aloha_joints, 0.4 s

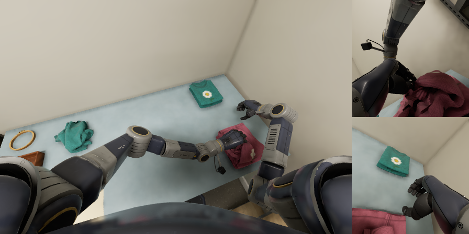R joints 64 22 -38 87 39 -70 -29, 504 -369 118, 8 12 -99, 99 9 9, 40, tips 15 19 124, 21 75 125, 4 74 125, -13 75 122, -28 76 110. L joints -25 43 -95 48 -99 -38 157, 347 -344 106, 29 -76 -58, -20 54 -82, 0, tips 14 -44 123, 24 -52 126, 4 -46 125, -12 -47 122, -28 -49 109. Torso joints 683. Base. Head 0 58. Camera 102 -2 729, 53 0 -85, 0 -100 0
[-0.432, 0.747, -1.657, 0.839, -1.731, -0.655, 2.734, 0.00, 0.014, -0.044, 0.123, 0.024, -0.052, 0.126, 0.004, -0.046, 0.125, -0.012, -0.047, 0.122, -0.028, -0.049, 0.109, 1.112, 0.384, -0.663, 1.520, 0.688, -1.222, -0.510, 0.42, 0.015, 0.019, 0.124, 0.021, 0.075, 0.125, 0.004, 0.074, 0.125, -0.013, 0.075, 0.122, -0.028, 0.076, 0.110, 0.683, 0.000, 0.000, 0.000, -0.001, 1.012]

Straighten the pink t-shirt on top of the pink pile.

[-0.393, 0.745, -1.669, 0.874, -1.735, -0.644, 2.722, 0.00, 0.019, -0.073, 0.108, 0.019, -0.032, 0.117, 0.005, -0.038, 0.120, -0.012, -0.048, 0.122, -0.027, -0.050, 0.109, 1.112, 0.384, -0.663, 1.520, 0.688, -1.222, -0.509, 0.42, 0.015, 0.019, 0.124, 0.021, 0.075, 0.125, 0.004, 0.074, 0.125, -0.013, 0.075, 0.122, -0.028, 0.077, 0.110, 0.683, 0.000, 0.000, 0.000, -0.002, 1.012]
